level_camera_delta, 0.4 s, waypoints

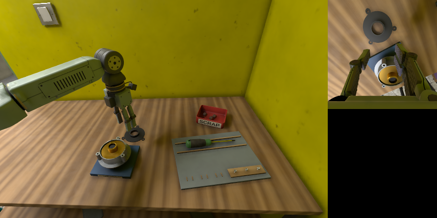R -178 397 475, 0 100 -1, 80 -1 -60, 54. Base. Camera 511, -3 58 81, 100 6 0

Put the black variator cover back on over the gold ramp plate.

R513547540501500500500 B500500500
